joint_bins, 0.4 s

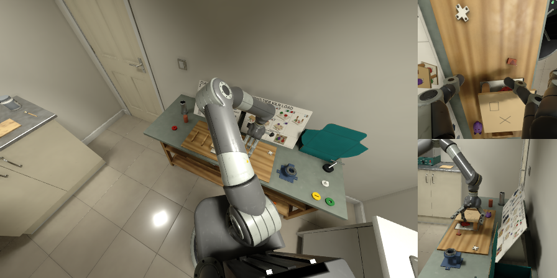R joints -16 58 -58 107 45 65 132, 523 -240 127, -1 1 -100, -73 68 2, 87, tips 0 -63 176, 30 125 157, 0 47 177, -30 125 157. Torso joints 845. Base. Camera 14 144 906, 60 -10 -80, -17 -99 0

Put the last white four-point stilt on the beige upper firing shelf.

160 136 129 112 123 137 118 102 128 137 127 128 128 128 128 121 117 128 128 128 128 128 128 128
